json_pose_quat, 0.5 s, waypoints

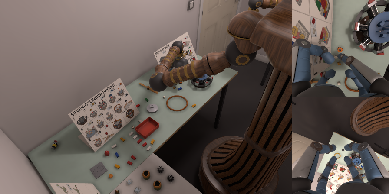R 435 -301 1116, 0 0 -100, 10 100 0, 43, tips 0 -32 179, 32 0 179, 0 31 179, -32 0 179. L 634 122 891, 4 -16 -99, -45 -88 13, 15, tips 0 0 179, 34 0 132, 0 -34 132, -34 0 132. Base. Camera -408 981 1965, 64 -32 -70, -52 -85 -9
{"right": {"position": [0.435, -0.301, 1.116], "rotation": [0.000, 0.049, 0.999, -0.001], "gripper": 0.043, "thumb": [0.000, -0.032, 0.179], "index": [0.032, 0.000, 0.179], "middle": [0.000, 0.031, 0.179], "ring": [-0.032, 0.000, 0.179]}, "left": {"position": [0.634, 0.122, 0.891], "rotation": [0.074, 0.970, -0.228, 0.039], "gripper": 0.015, "thumb": [0.000, 0.000, 0.179], "index": [0.034, 0.000, 0.132], "middle": [0.000, -0.034, 0.132], "ring": [-0.034, 0.000, 0.132]}, "base": [0.000, 0.000, 0.000]}

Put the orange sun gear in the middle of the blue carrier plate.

{"right": {"rotation": [-0.001, 0.042, 0.999, 0.000], "middle": [0.000, 0.032, 0.179]}, "left": {"position": [0.634, 0.122, 0.856], "index": [0.034, 0.000, 0.133]}}
